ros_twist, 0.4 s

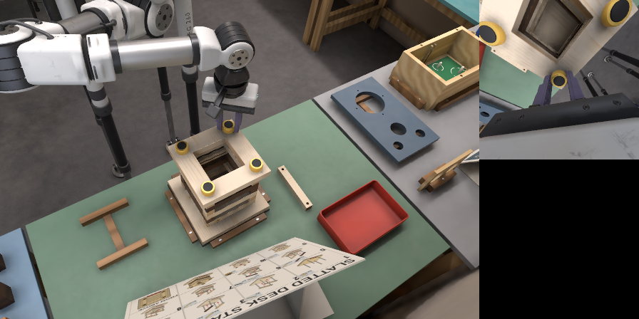R 545 48 208, 0 0 -100, -65 -76 0, 29. Base. Camera 980 -242 841, -45 34 -83, 53 84 6

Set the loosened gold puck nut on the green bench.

twist: {linear: {x: 0.001, y: 0.000, z: 0.000}, angular: {x: 0.00, y: 0.00, z: 2.09}}
gripper: {position: 0.000}
cmd_vel: {linear: {x: 0.000, y: 0.000}, angular: {z: 0.000}}
